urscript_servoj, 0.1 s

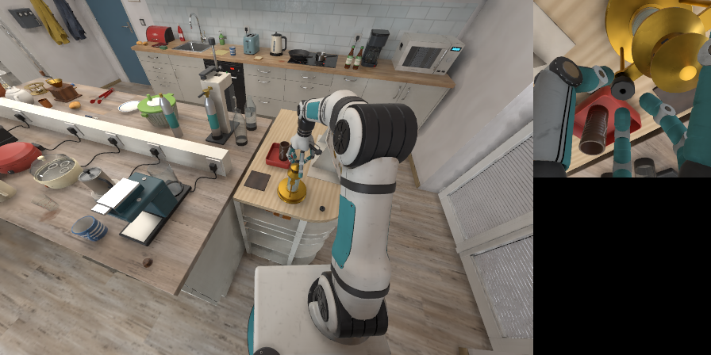R joints -1 28 91 1 62 -66, 634 15 184, -1 1 -100, 39 92 1, 38, tips 0 -27 147, 109 -35 133, 16 21 147, -16 22 147, -109 -36 133. Torso joints 735. Base. Camera 21 185 777, 65 -2 -76, -2 -100 0
servoj([-0.0212, 0.4858, 1.5830, 0.0107, 1.0768, -1.1536])
rq_move(194)
set_thumb([0.000, -0.027, 0.147])
set_index([0.109, -0.035, 0.133])
set_middle([0.016, 0.021, 0.147])
set_ring([-0.016, 0.022, 0.147])
set_little([-0.109, -0.036, 0.133])
set_torso([0.735])
set_base([0.000, 0.000, 0.0000])

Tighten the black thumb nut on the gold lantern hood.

servoj([-0.0231, 0.4768, 1.5414, 0.0099, 1.1462, -1.1769])
rq_move(198)
set_thumb([0.000, -0.025, 0.147])
set_index([0.112, -0.036, 0.130])
set_middle([0.014, 0.019, 0.147])
set_ring([-0.015, 0.020, 0.147])
set_little([-0.113, -0.037, 0.129])
